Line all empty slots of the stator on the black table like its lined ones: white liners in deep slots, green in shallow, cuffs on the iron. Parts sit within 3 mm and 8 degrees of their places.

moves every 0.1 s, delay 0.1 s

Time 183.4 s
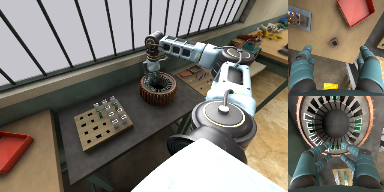C546 R508610384498600506539506408023t519480631i519520631m481520631r481480631e570556336 L365577249500600500566500575112t519566631i519434631m481434631r481566631e393533178 E451546

R427499449498495500500
R428499450498495500500
R427499450498495500500
R428499450498495500500
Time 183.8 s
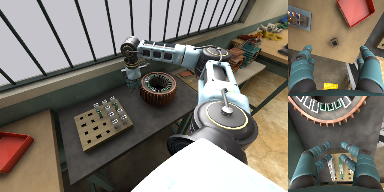C546 R483610368499600504544504410023t519480631i519520631m481520631r481480631e557557342 L365577249500600500566500575112t519566631i519434631m481434631r481566631e393533178 E451546

R428499450498495500500
R432499452498495500500e434501503
R438499456498496500500
R447500462499496500500
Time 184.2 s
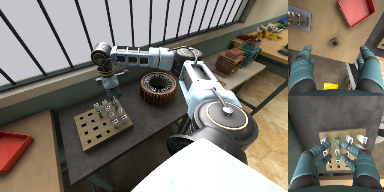C546 R459610351500600502549502413023t519480631i519520631m481520631r481480631e536559345 L365577249500600500566500575112t519566631i519434631m481434631r481566631e394533178 E451546

R456501469499496500500
R467506477
R478515484499498501500
R488525490
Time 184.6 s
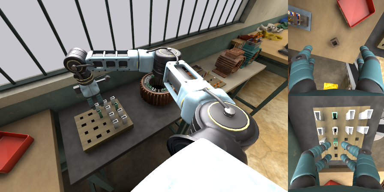C546 R443610340501600500553500415023t519480631i519520631m481520631r481480631e519559343 L366576249500600500566500575112t519566631i519434631m481434631r481566631e394533178 E451546

R495533495
R499533498
R501527499
R501517500
